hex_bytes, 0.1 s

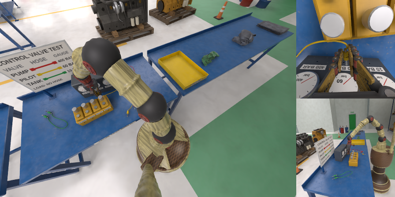R -430 730 467, -6 99 10, -88 -1 -47, 14. Base. Camera 823, 0 87 50, 100 0 0

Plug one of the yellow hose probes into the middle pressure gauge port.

8107F483A81D7FA85CFFF800800800
